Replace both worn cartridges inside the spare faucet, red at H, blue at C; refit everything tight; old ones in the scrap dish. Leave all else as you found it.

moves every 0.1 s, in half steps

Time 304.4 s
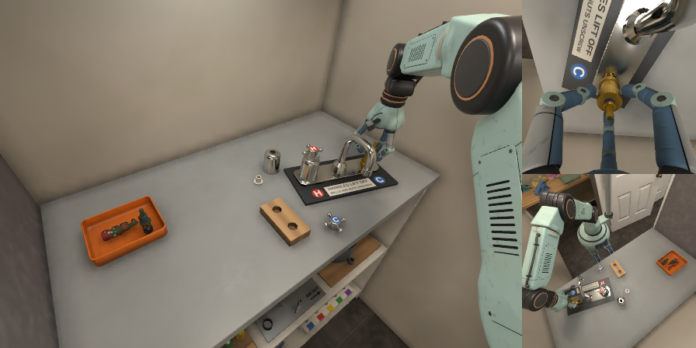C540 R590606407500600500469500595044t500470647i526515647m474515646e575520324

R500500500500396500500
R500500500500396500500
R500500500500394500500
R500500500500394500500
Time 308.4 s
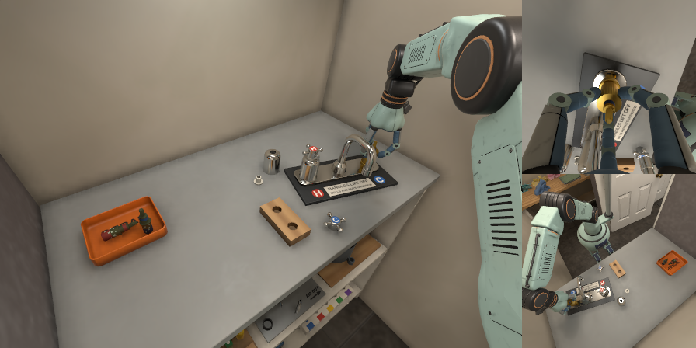C540 R590606407500600501506501400031t500478647i520512646m478511646e575520324

R500498498500498500500t500499500i501500500m499500500
R500498498500452498500t500497500i503502500m497501500
R500500498500414498500t500495500i504502500m496503500
R500500500500398500500t500494499i505503500m496504500
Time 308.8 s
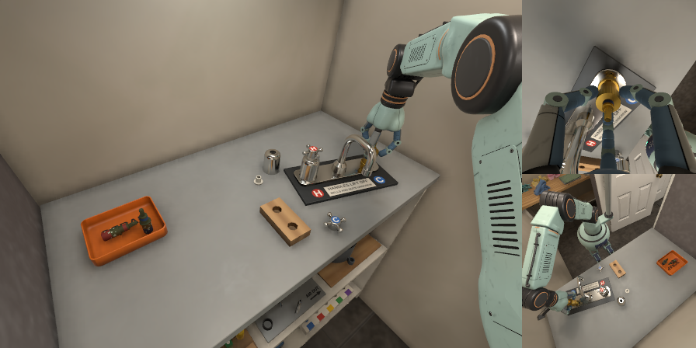C540 R590606407500600500546500411039t500473647i523513646m474513646e575520324

R500500500500394500500i503502500m499503500
R500500500500394500500t500498500m500501500
R500500500500396500500
R500500500500396500500
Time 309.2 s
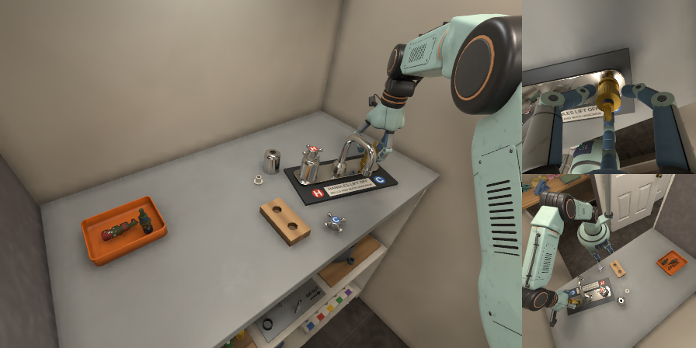C540 R590606407500600500596500471044t500470646i525515646m474515646e575520324

R500500500500394500500
R500500500500394500500
R500500500500394500500
R500500500500396500500
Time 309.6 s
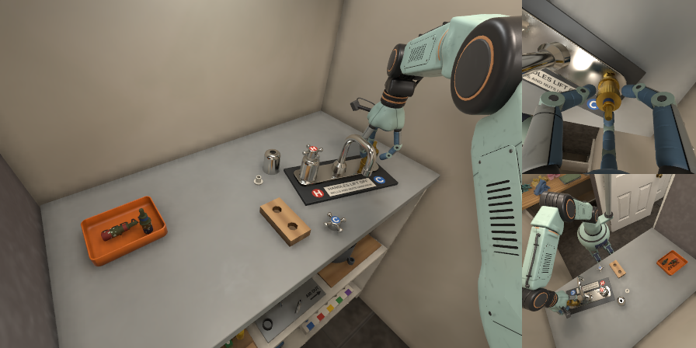C540 R590606407500600500588500548044t500470647i525515646m474515646e575520324

R500500500500394500500
R500500500500394500500
R500500500500396500500
R500500500500394500500
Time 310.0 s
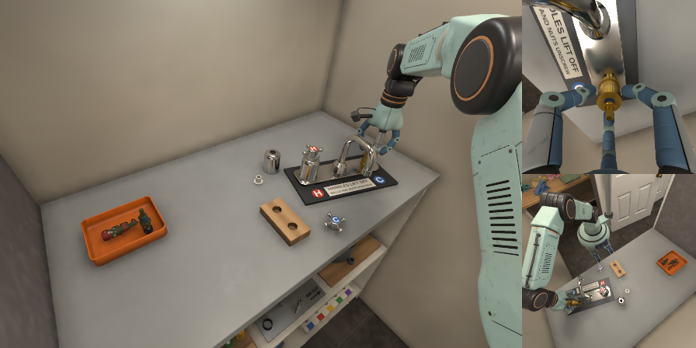C540 R590606407500600500527500596044t500470647i525515646m474515646e575520324

R500500500500396500500
R500500500500396500500
R500500500500396500500
R500500500500396500500
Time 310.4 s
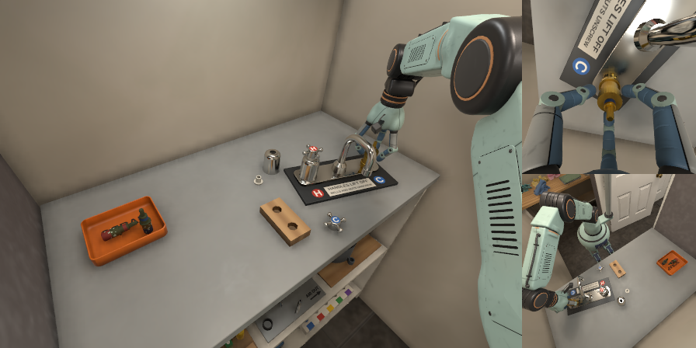C540 R590606407500600500451500587044t500470647i525515646m474515646e575520324

R500500500500394500500
R500500500500394500500
R500500500500396500500
R500500500500394500500
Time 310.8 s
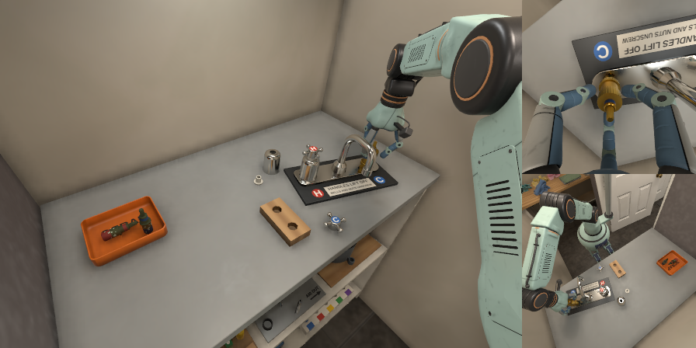C540 R590606407500600500403500526044t500470647i525515646m474515646e575520324

R500500500502398500500t500505500i497498500m504498500
R500500500502422500500
R500500500500450500500t500505500i497498501m504498500
R500500500500474500500t500505500i497498500m504498500
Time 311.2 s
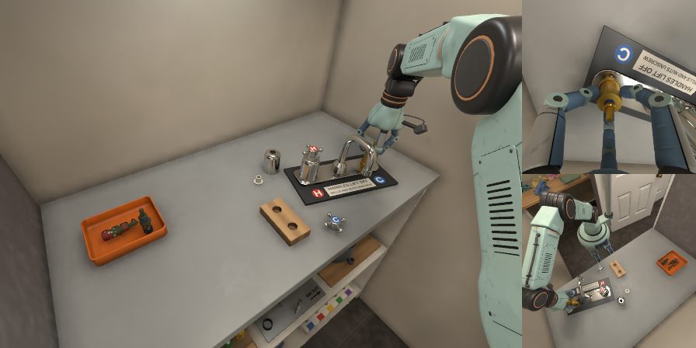C540 R590606407500600500403500475036t500475647i523513646m477513646e575520324

Rt500505500i497498500m504498500
R500500500t500501500i499499500m500501500
Rt500505498i493496497m508496497
R500500500500504500500t500511495i485491493m515491493
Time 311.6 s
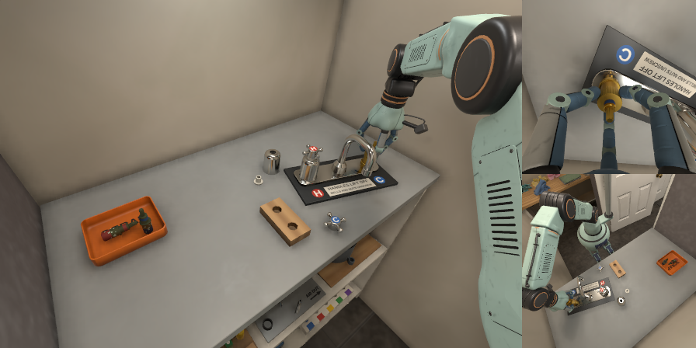C540 R590606407500600500403500474032t500477647i521512646m478513646e575520324

R500500500500522500500t500514494i482490491m518489491
R500500500500546500500t500511496i486493494m514492494
R500500500500576500500
R500500500498598500500
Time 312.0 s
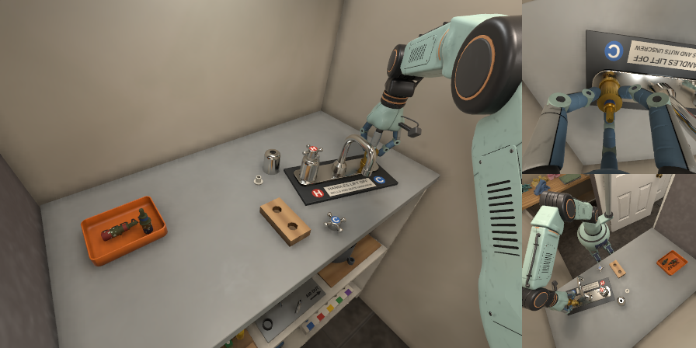C540 R590606407500600500401500516031t500478646i521512646m479513646e575520324

R500500500498608500500t500511495i485493493m514490493
R500500502500610500500t500513494i483492492m516489492
R500500502500612500500t500514493i481491490m518488490
R502500502500610500500t500515493i480491490m519488490
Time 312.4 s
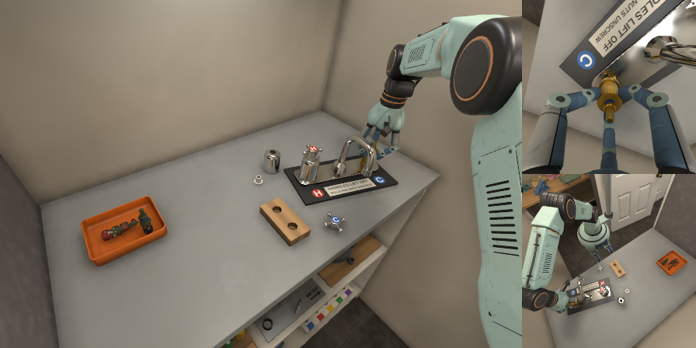C540 R590606407500600500445500584031t500478646i521511646m480512646e575520324

R502500502500610500500
R502500500500612500500m518488490
R502500502500608500500
R502498502500610500500
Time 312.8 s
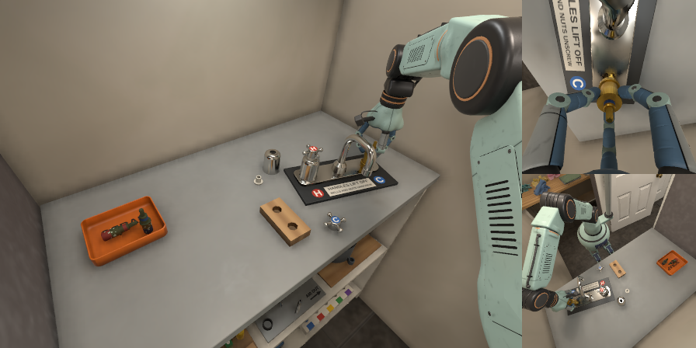C540 R589607407500600499524501597030t500478646i521511646m480512646e575520324

R502500500500610500500
R504500501500610500500
R504498501500612500500
R504500501500610500500i479493490
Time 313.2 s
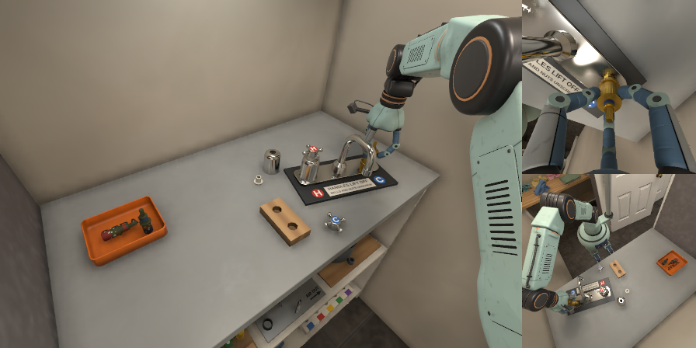C540 R589607407500600500588501548030t500477646i521511646m480512646e575520324

R504500501500610500500
R504500501500610500500
R504500499500610500500
R502498498500610500500
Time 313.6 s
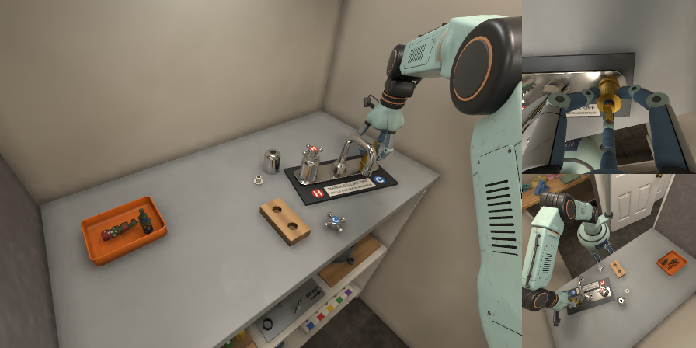C540 R589607407499600500595501468030t500477646i520511646m479511646e575520324

R502498498500610500500
R502500498500610500500
R502500498498610500500
R502498498498606500500
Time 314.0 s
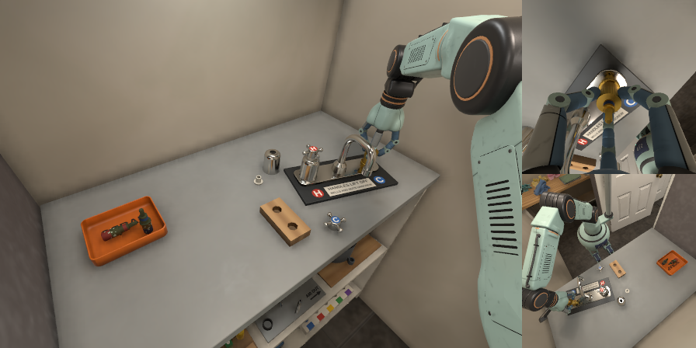C540 R590607407499600500541500409030t500477646i520512646m479511646e575520324

R502498498500586500500i481492491
R502500498500562500500t500512495i486494494m515492493
R500498498500530500500t500504498i495498498m505497498
R500498498500498500500t500499500i501500500m499501500
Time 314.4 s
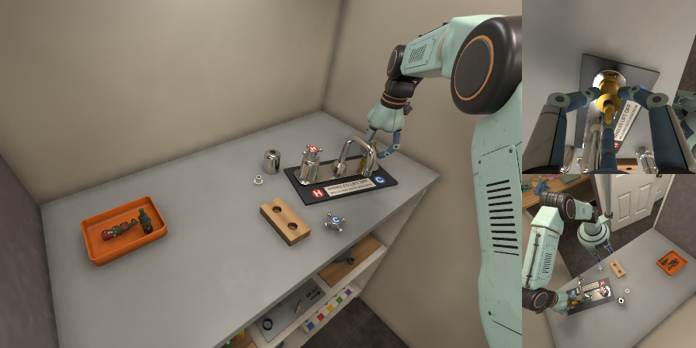C540 R590607407500600501506501400032t500476646i520512646m478511646e575520324

R500500498500454498500t500497500i503502500m498501500
R500500500500416498500t500496500i504502500m497503500
R500500500500398500500m498502500
R500500500500394500500t500497500
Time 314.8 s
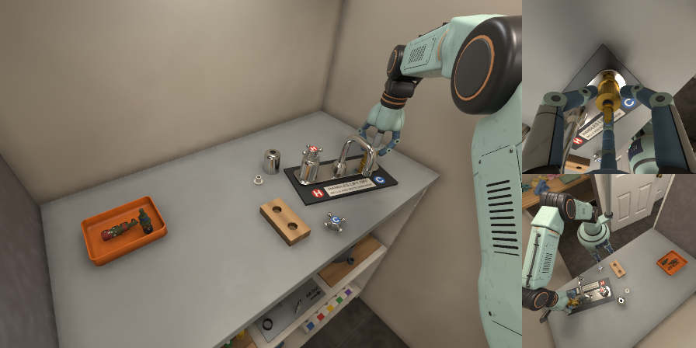C540 R590607407500600500563500422040t500472646i524514646m474513646e575520324

R500500500500394500500
R500500500500394500500i501501500m500501500
R500500500500396500500t500499500
R500500500500394500500i501501501
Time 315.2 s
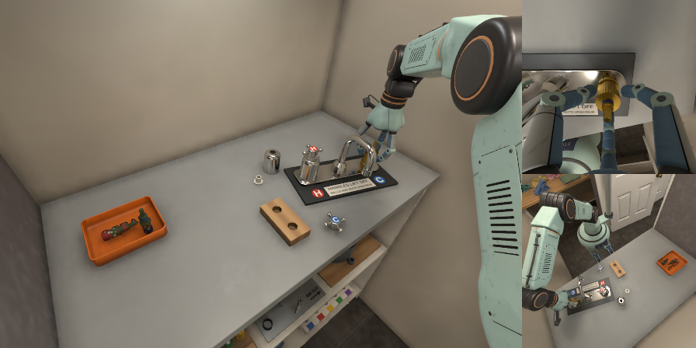C540 R590607407500600500600500491042t500470647i525515646m474514646e575520324

R500500500500396500500
R500500500500396500500
R500500500500394500500
R500500500500392500500
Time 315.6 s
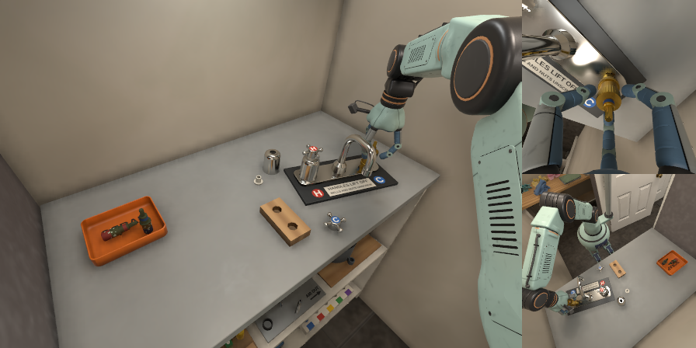C540 R590607407500600500577500564043t500470647i526515647m474514646e575520324

R500500500500396500500
R500500500500394500500
R500500500500394500500
R500500500500396500500
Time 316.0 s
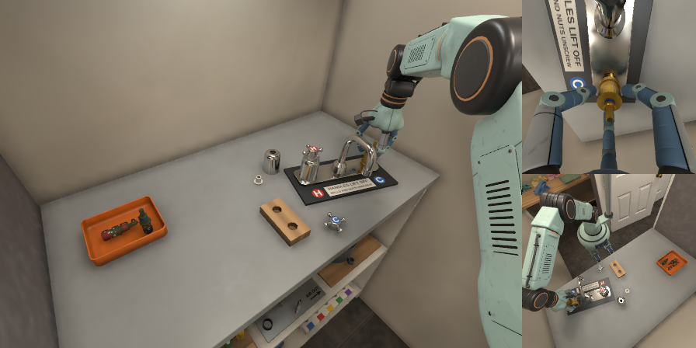C540 R590607407500600500508500600043t500470647i526515647m474514646e575520324

R500500500500394500500
R500500500500394500500
R500500500500394500500
R500500500500396500500
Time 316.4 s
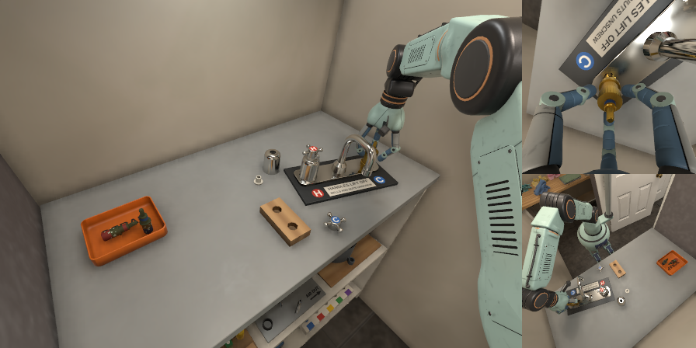C540 R590607407500600500434500575043t500470647i526515647m474514646e575520324

R500500500500396500500
R500500500500396500500
R500500500502394500500
R500500500502398500500t500505500i495497500m504498500
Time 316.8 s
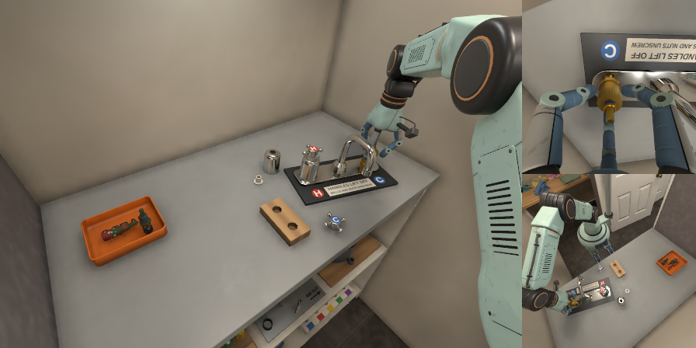C540 R590607407500600500401500516043t500470647i526515647m474514646e575520324

R500500500500422500500
R500500500500450500500t500505500i495497500m504498500
R500500500500474500500t500505500i495497500m500501500
Rt500505500i500499499m499501500
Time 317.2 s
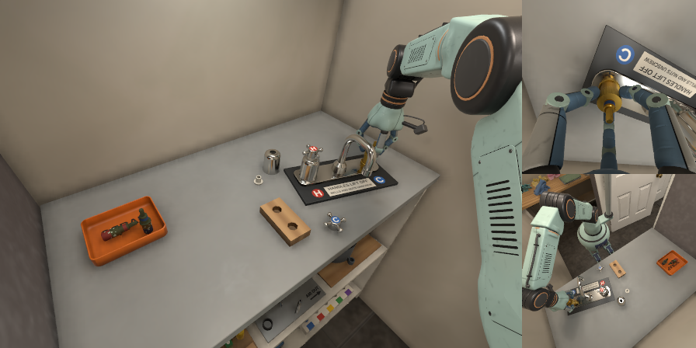C540 R590607407500600500403500474034t500476647i521513648m477513647e575520324

Rt500501500i497498499m502499500
Rt500506497i490493495m510494496
R500500502500504500500t500513494i481489491m518489492
R500500500500522500500t500521489i472484482m527485484
R500500500500546500500t500518491i474486485m523487487
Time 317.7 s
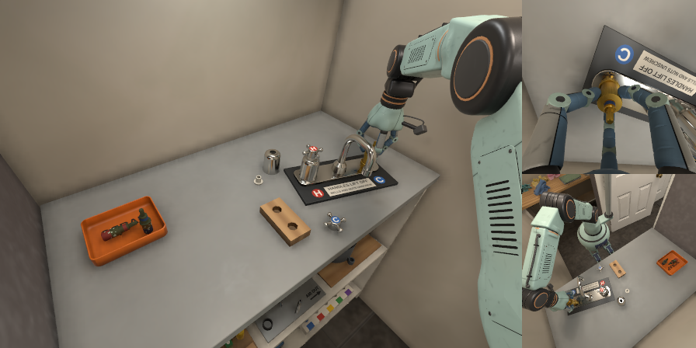C540 R590607407500600500402500481030t500478646i521511646m479513646e575520324

R500500500500574500500i474487485m523486487
R500498502500596500500
R500498502500606500500t500520490i471486483m526484485
R500498502500606500500t500523488i468484480m528482482
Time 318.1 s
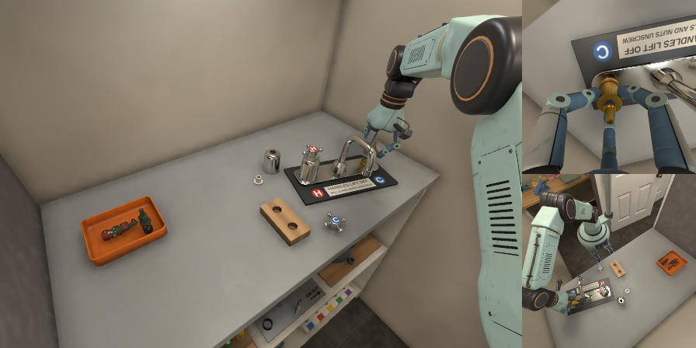C540 R590607407500600500410500545030t500478646i521510646m480513646e575520324

R500498502500608500500t500525486i465483476m531481479
R502498502500608500500
R502498502500608500500
R502498502500608500500i465484477m530481479
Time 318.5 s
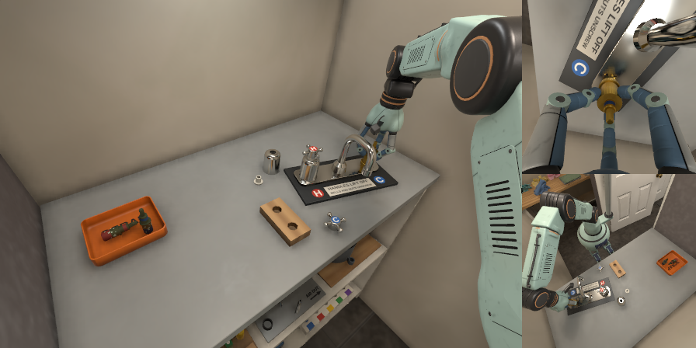C540 R589607407500600500471500596029t500478646i521510646m480512646e575520324

R502498502500608500500
R503498503500608500500
R503498503500606500500
R504498501500608500500
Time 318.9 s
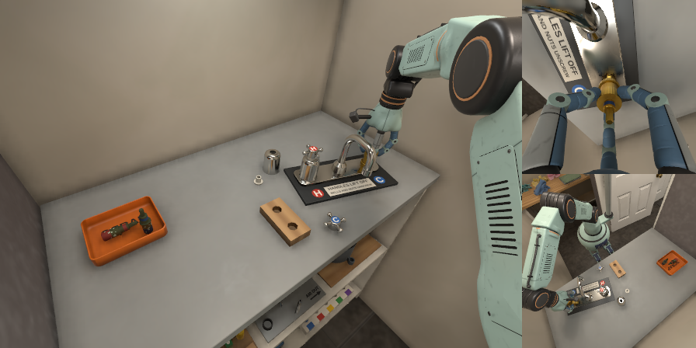C540 R589607407500600500549500587029t500478646i520510646m479512646e575520324

R504498501500608500500
R504498501500610500500
R504498501500608500500
R504498499500604500500
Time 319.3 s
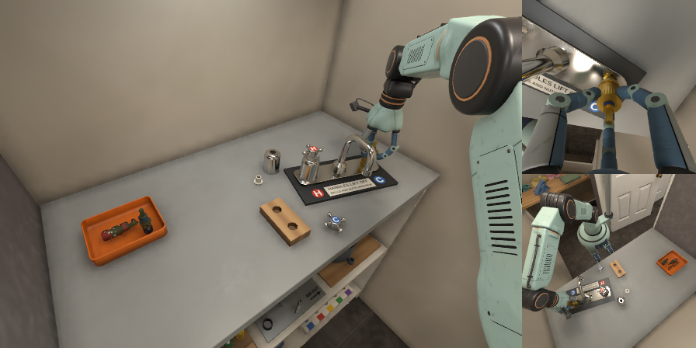C540 R589607407500600500597500526029t500478646i520510646m479512646e575520324

R504498499500586500500
R504498499500564500500i465485477
R504498499500544500500
R504498499500532500500
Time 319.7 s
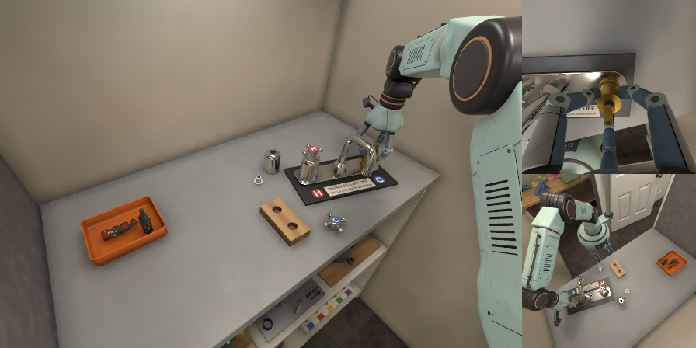C540 R589607407500600500597500475029t500478646i520510646m479512646e575520324

R504498499500528500500
R504498499500526500500
R502498498500526500500
R502498498500526500500i464487477m530479479
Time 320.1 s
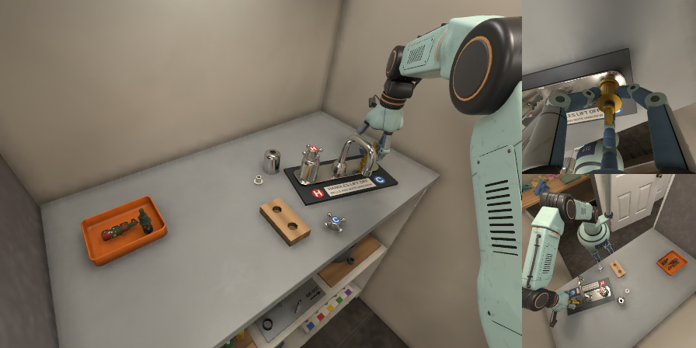C540 R589607407500600500590501456029t500478646i521509646m480513646e575520324

R504498499500520500500
R504498499500514500500
R504498499500512500500t501526486i463489477m528478479
R504498499500510500500
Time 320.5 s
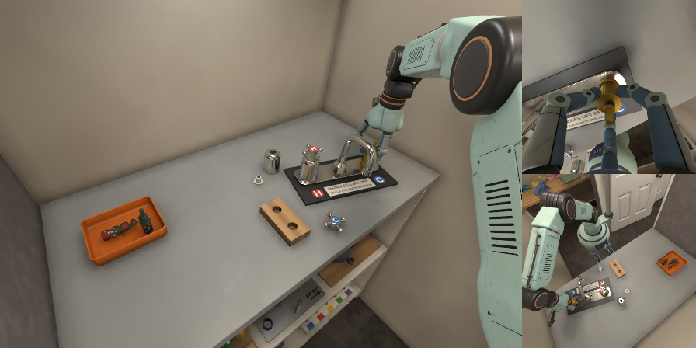C540 R589607407500600500584501446029t500478646i521508646m481514646e575520324

R502498498500510500500
R500500500500498500500t501526486i463490477m528476479
hold
hold
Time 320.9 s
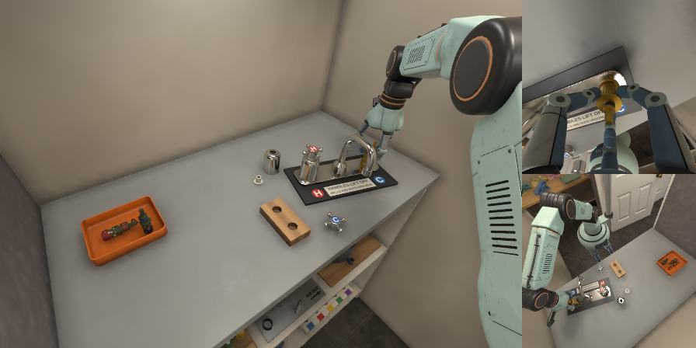C540 R589607407499600500584501446029t500479646i521509646m480514646e575520324

R502500498500502500500t501525486i462491477
hold
Rt501520490i471489483m522481485
Rt500507497i489497496m508493496
Rt500499500i501501500m499500500
R500498500498502500500t500497500i502502500m498502500
R500496500t500496500i503503500m496502500
R500480500t500495500i504505500m495502500
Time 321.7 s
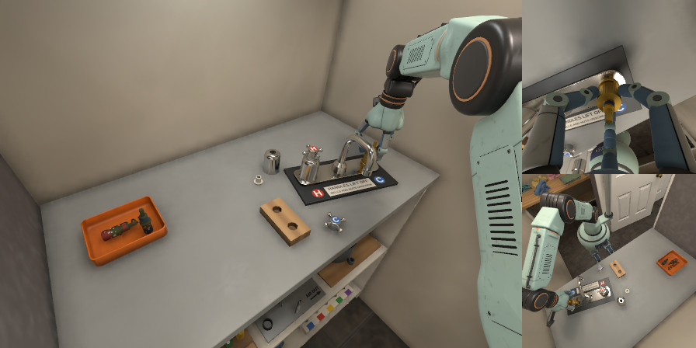C540 R589607407500600500584500446036t500474646i524510646m478515646e575520325

R500462500m496500500
R500448500i501503500
R500438500500498500500t500494500i505504500m495502500
R496434499500490500500t500490500i508506500m492504500
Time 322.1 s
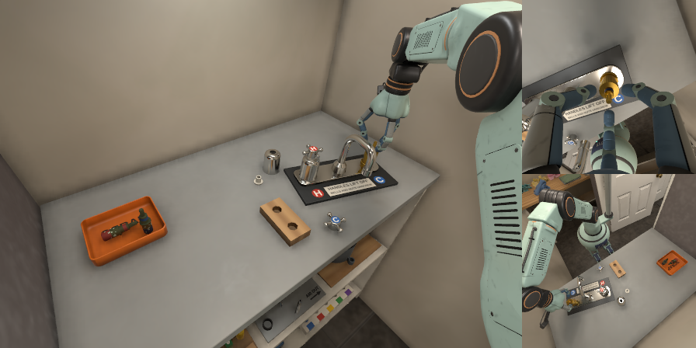C540 R589596407500600500584500446046t500469646i527515647m473516646e575518323

R488430497500480500500
R466430497500462500500
R442436496500442500500
R417452495500422500500
